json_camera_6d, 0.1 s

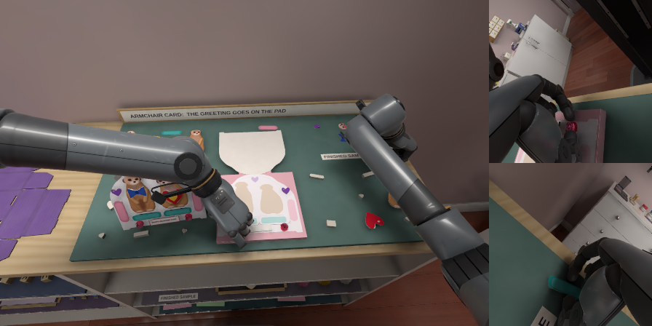R 420 -15 717, 1 63 78, 99 -12 9, 9, tips 17 28 107, 26 64 109, 6 44 75, -13 41 67. L -20 155 557, 20 53 83, -67 -54 51, 5, tips 17 -31 108, 25 -59 109, 6 -44 68, -13 -41 60. Base. Camera 556, 0 -63 -77
{"right": {"position": [0.420, -0.015, 0.717], "rotation": [-0.147, -0.766, 0.625, 0.989, -0.119, 0.087], "gripper": 0.009, "thumb": [0.017, 0.028, 0.107], "index": [0.026, 0.064, 0.109], "middle": [0.006, 0.044, 0.075], "ring": [-0.013, 0.041, 0.067]}, "left": {"position": [-0.020, 0.155, 0.557], "rotation": [-0.715, 0.656, -0.242, -0.669, -0.541, 0.509], "gripper": 0.005, "thumb": [0.017, -0.031, 0.108], "index": [0.025, -0.059, 0.109], "middle": [0.006, -0.044, 0.068], "ring": [-0.013, -0.041, 0.060]}, "base": [0.000, 0.000, 0.000]}

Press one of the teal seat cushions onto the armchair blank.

{"right": {"position": [0.420, -0.015, 0.718], "rotation": [-0.148, -0.765, 0.627, 0.989, -0.118, 0.089], "gripper": 0.003, "thumb": [0.017, 0.032, 0.107], "index": [0.025, 0.060, 0.109], "middle": [0.006, 0.044, 0.075], "ring": [-0.013, 0.041, 0.067]}, "left": {"position": [-0.019, 0.155, 0.558], "rotation": [-0.715, 0.656, -0.242, -0.669, -0.541, 0.509], "gripper": 0.005, "thumb": [0.017, -0.030, 0.108], "index": [0.025, -0.060, 0.109], "middle": [0.006, -0.044, 0.067], "ring": [-0.013, -0.041, 0.059]}, "base": [0.000, 0.000, 0.000]}
